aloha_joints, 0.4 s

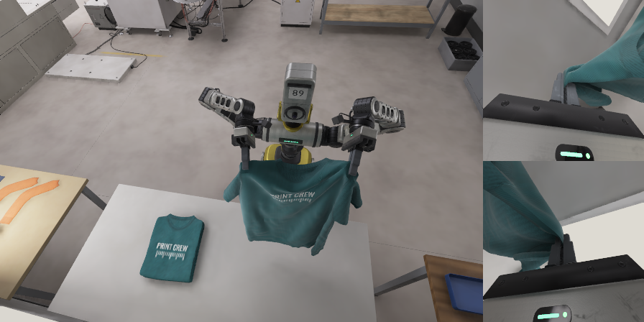R joints 164 35 -118 90 -73 60 -34, 484 -143 713, 89 19 -42, 45 -14 88, 3. L joints 157 34 -104 75 -81 70 -40, 497 176 780, 92 -13 -37, -39 -19 -90, 3. Torso joints 485. Base. Camera 940 -22 1391, -57 -17 -81, -20 98 -6
[2.740, 0.587, -1.818, 1.302, -1.412, 1.228, -0.698, 0.02, 2.871, 0.612, -2.055, 1.569, -1.281, 1.051, -0.591, 0.02, 0.485, 0.000, 0.000, 0.000]

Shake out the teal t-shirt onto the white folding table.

[2.721, 0.615, -1.781, 1.430, -1.545, 1.285, -0.681, 0.00, 2.839, 0.574, -1.978, 1.525, -1.422, 1.157, -0.612, 0.01, 0.485, 0.000, 0.000, 0.000]
